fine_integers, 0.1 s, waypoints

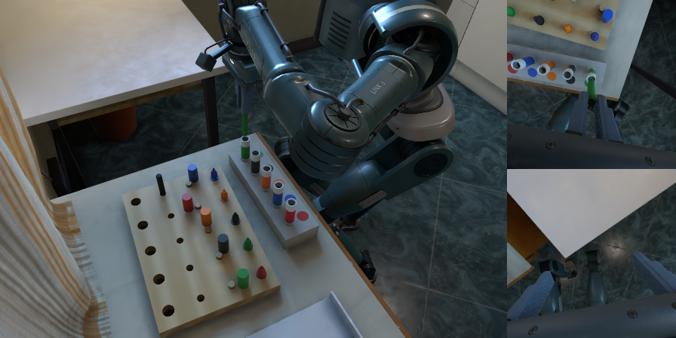R 372 -187 222, 0 0 -100, 0 -100 0, 110. L 338 186 200, 0 0 -100, 36 -93 0, 11. Base. Camera 375 849 727, -6 -67 -74, -100 7 1
37230,-18663,22246,-31414,-4,-2,11000,33843,18576,20027,30885,5735,0,1110,0,0,0

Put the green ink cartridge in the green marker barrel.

37231,-18671,22240,-31413,0,0,11000,33828,18377,19027,30888,5754,-90,854,-31,-61,6
